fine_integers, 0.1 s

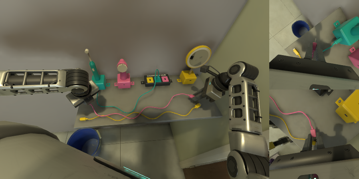R 510 -143 46, 5 34 -94, 99 -15 0, 15. L 303 338 52, 15 31 -94, 91 -41 1, 12. Base. Camera 110 26 513, 57 21 -79, 35 -94 0
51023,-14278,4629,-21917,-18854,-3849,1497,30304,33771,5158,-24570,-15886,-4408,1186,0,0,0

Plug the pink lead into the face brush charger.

50044,-12648,6470,-20865,-18404,-4947,0,31791,32008,7359,-25573,-14364,-4479,18,7,1,-1
